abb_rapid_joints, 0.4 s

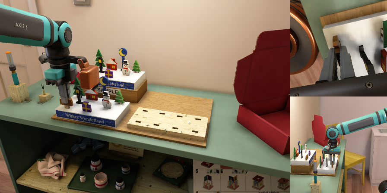R joints 17 -14 122 0 72 98, 475 -122 78, 0 0 -100, 91 -41 0, 7. Camera -290 -325 454, 89 -9 -45, -10 -99 -1
MoveAbsJ [16.5,-14.5,122.3,0.1,72.4,97.7], vmax, fine, tool0;
g_MoveTo 7.0;

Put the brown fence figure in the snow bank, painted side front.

MoveAbsJ [16.5,-14.1,123.5,0.1,70.8,97.7], vmax, fine, tool0;
g_MoveTo 0.1;
